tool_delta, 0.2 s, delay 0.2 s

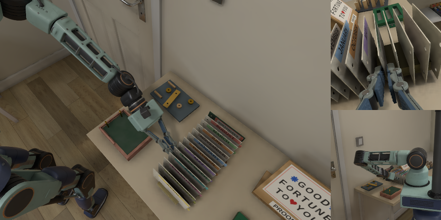R 35 609 206, 60 50 -62, -70 -3 -71, 8. Base. Camera 676, 1 86 52, 100 -2 0

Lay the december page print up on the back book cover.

R500500500500500500492 B500500500
